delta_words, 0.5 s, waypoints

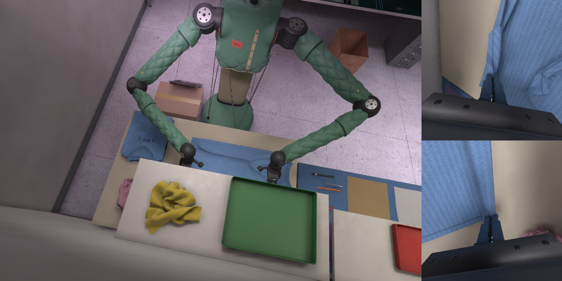R -94 1357 340, -6 95 -31, -18 -32 -93, 4. L 386 1321 260, -9 87 -49, 15 50 85, 4. Camera 1434, 3 93 38, 100 -4 0

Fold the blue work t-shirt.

R right 6 down 3 away 31 tipnear 5 tipleft 1 open 2 L right 14 down 7 away 79 tipaway 0 open 2
